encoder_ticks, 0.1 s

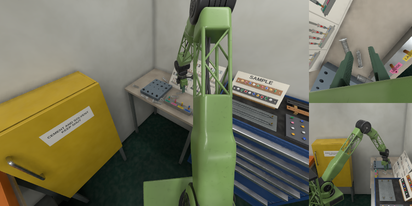R joints 6 40 108 -20 31 -84, 827 -125 88, 3 -18 -98, -100 -9 -1, 38. Torso joints 616. Base. Head -5 44. Camera 22 187 741, 72 -6 -69, -9 -100 0
2117,2508,3274,1818,2395,1092,38,616,0,0,2048,1989,2549

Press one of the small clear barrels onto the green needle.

2146,2528,3229,2035,2427,877,38,616,0,0,2048,1989,2549
